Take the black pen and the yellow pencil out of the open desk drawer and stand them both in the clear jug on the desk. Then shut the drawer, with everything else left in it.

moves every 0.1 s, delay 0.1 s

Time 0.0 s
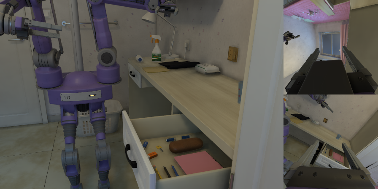C518 R424512476591519536540464416080e366473554 L529494538480519404598509482080e438469592

hold
L500503496
L499508490
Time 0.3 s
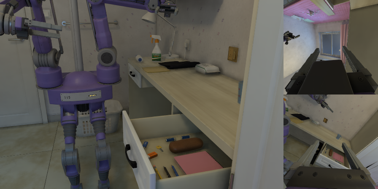C518 R424512476591519536540464416080e366473554 L529494538480519404598509482080e438469592

L498516481
L497523471501499500500
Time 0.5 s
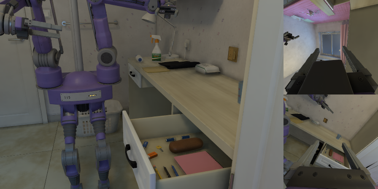C518 R424512476591519536540464416080e366473554 L529496535480518404598509482080e439469592

L497530462502498499500
L497536456504497498500
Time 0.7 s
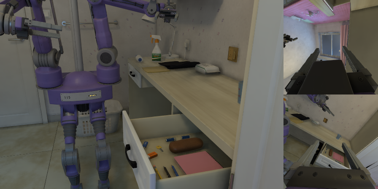C518 R424512476591519536540464416080e366473554 L528502527481519404598509483080e439469593

L497539454505495498500
L497540453506494498460
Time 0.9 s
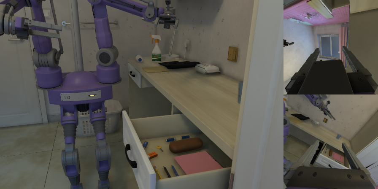C518 R424512476591519536540464416080e366473554 L528510517484522404599508485080e439468595

L498540453506494498460
L498541453507494498460
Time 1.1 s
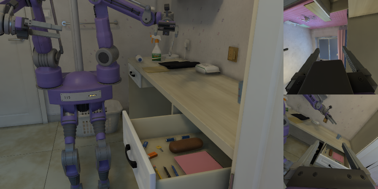C518 R424512476591519536540464416080e366473554 L527517510487525404599507488080e441468596

L498541453507494498473
L497540453507494498500
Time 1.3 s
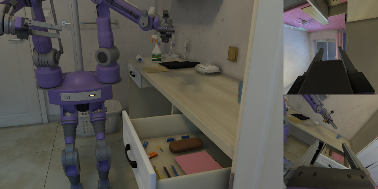C518 R424512476591520536540464416080e366473554 L526528497492531405600506494043e445468596

L497540453507493498500
L498540453507493498500
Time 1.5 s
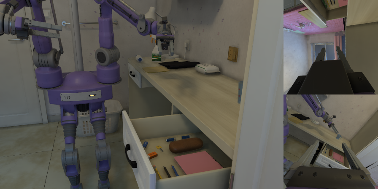C518 R424512476591520536540464416080e366473554 L525537486497536407600505498038e449468594

L498541453507494499500
L498542453508494499500
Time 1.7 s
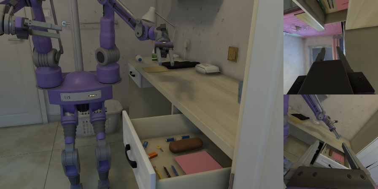C518 R424512476591519536540464416080e366473554 L525545476502540409600504503038e455469590

L498543455508494499500
L497544457507494499500
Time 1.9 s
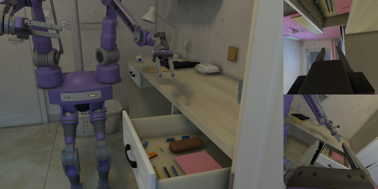C518 R424512476591520536540464416080e366473554 L524555465506546411600503508038e460471583

L498546459507494499500
L498548462507495500500
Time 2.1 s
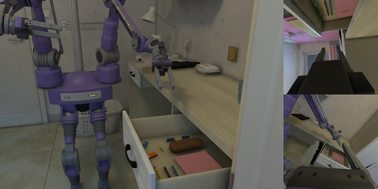C518 R424512476591520536540464416080e366473554 L524562458509549413599502511038e465474576

L498550465506496500500
L498552468505496500500
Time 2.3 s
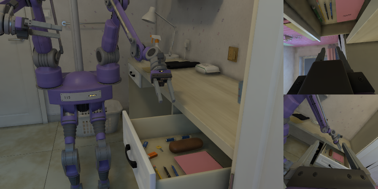C518 R424512476591520536540464416080e366473554 L523576448513554417599501516038e469479567

L499554472503497500500
L499556476502498500500
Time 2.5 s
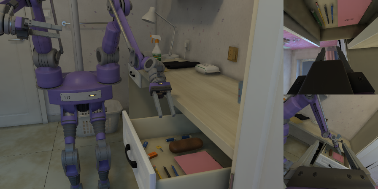C518 R424512476591520536540464416080e366473554 L523587441515556419598500519038e473485558

L499555481
L499552485
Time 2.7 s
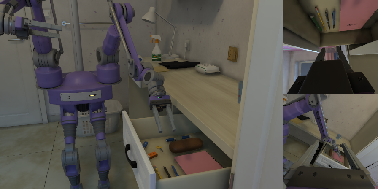C518 R424512476591520536540464416080e366473554 L523600436516557419598500520038e476494549

L499545490
L500537494
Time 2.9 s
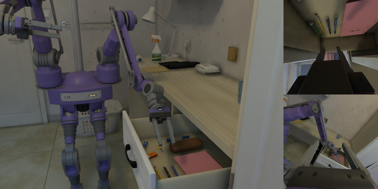C518 R424512476591520536540464416080e366473554 L522608433516557419598500520038e479502542

L501529496501500500500
L501522498
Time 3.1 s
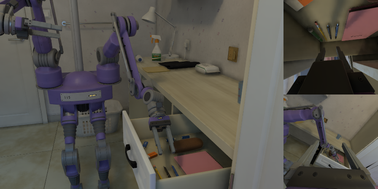C518 R424512476591519536540464416080e366473554 L522618432516557419598500520038e481509538

L500514499
hold
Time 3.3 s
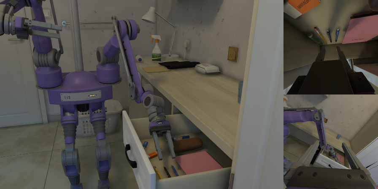C518 R424512476591519536540464416080e366473554 L523623431516557420598500520038e482513536

hold
L500501501500500500482
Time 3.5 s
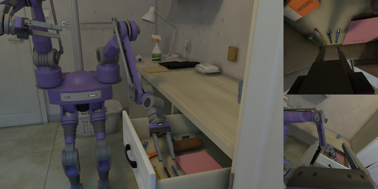C518 R424512476591519536540464416080e366473554 L522623431516557420598500520038e482514536

L500506500
L499511500
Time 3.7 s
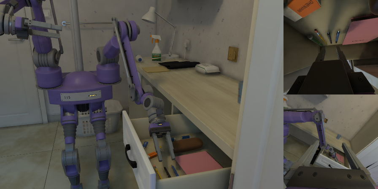C518 R424512476591519536540464416080e366473554 L522624431516557420598500520033e482514536

L499515500
L499517500
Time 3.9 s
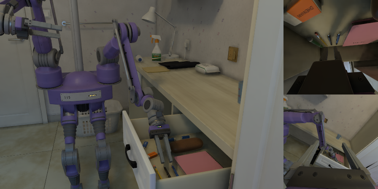C518 R424512476591519536540464416080e366473554 L522627431516557420598500520020e482516535

L500517500
L500516500500499500500
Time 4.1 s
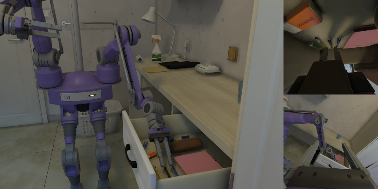C518 R424512476591519536540464416080e366473554 L522630431516557420598500520020e483519534

L500513500
L499509500
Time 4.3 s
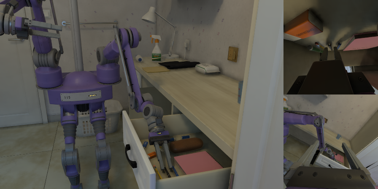C518 R424512476591519536540464416080e366473554 L522634431517557420598500521020e483522533

L500504500
hold
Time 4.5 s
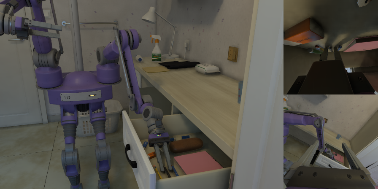C518 R424512476591519536540464416080e366473554 L522635431517557420598500521020e484524532

L500501500501500500480
hold
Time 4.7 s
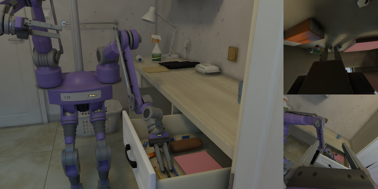C518 R424512476591519536540464416080e366473554 L522635431517557420598500521020e484524532

hold
hold
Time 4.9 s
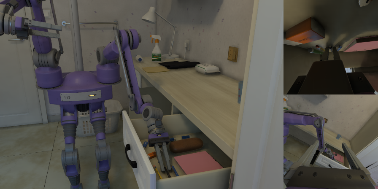C518 R424512476591519536540464416080e366473554 L522635431517558420598500521012e484524532

hold
hold
